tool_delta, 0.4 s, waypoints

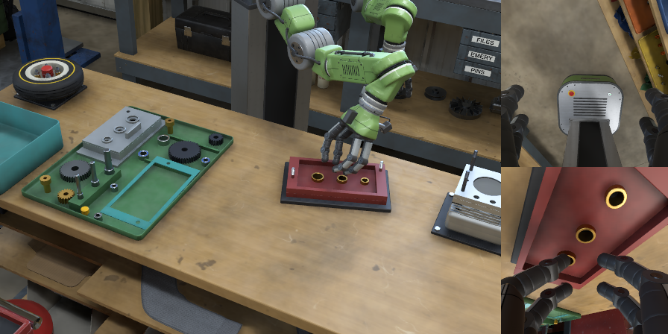R 221 905 1238, -44 87 -22, 45 -1 -90, 29, tips 19 -23 146, 18 22 146, -18 22 146, -18 -22 146. L 408 953 1632, 0 100 0, -84 0 -54, 126, tips 18 74 147, 18 -74 147, -18 -74 147, -18 74 147. Base. Camera 984, 1 60 80, 100 -2 0

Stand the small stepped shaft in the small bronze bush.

R422478498501500500487t500507500i500494500m500492500r500507500 L500501500500500500500 B500500501
